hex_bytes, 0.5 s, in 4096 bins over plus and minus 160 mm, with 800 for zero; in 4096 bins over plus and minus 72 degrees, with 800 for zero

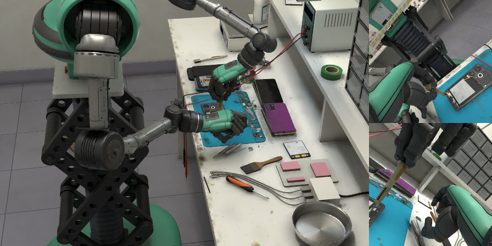R 150 1073 1443, 61 79 8, 78 -62 11, 16, tips 17 25 106, 17 68 107, 6 44 74, -10 41 66, -21 39 60. L 105 999 1541, -7 100 -4, 100 7 3, 5, tips 14 -38 124, 24 -57 125, 6 -58 125, -10 -43 56, -22 -42 51. Base. Camera 1888, -1 58 81, 100 1 0

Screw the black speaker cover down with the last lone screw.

800800800800800800D648008008008008008008008008008008008008008008007D48097F281E832B16FFF80081E8088037E78048017ED804800800800800800800800800800
